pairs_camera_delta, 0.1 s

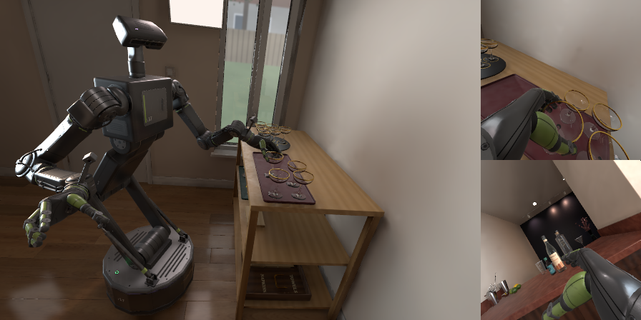R -347 136 479, 80 42 -43, -45 -7 -89, 96, tips 15 -12 123, 21 106 124, 4 106 125, -13 107 122, -28 104 102. L 159 -15 1085, 50 84 -22, -69 23 -68, 82, tips 15 2 125, 21 -98 126, 4 -92 125, -12 -89 122, -28 -91 109. Base. Camera 1386, 9 -90 -42

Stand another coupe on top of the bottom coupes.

R: position x=+0 y=+0 z=+0 rotation rx=-0.1 ry=+0.0 rz=+0.0 | L: position x=+2 y=-42 z=+24 rotation rx=+0.3 ry=-1.6 rz=-0.8 grip=-15 thumb thumb_x=+1 thumb_y=-23 thumb_z=+1 index index_x=-1 index_y=+14 index_z=+2 middle middle_x=+0 middle_y=+9 middle_z=-1 ring ring_x=+0 ring_y=+0 ring_z=+0 little little_x=+0 little_y=+0 little_z=+0 | base forward=+0 left=+0 turn_left=+0.0
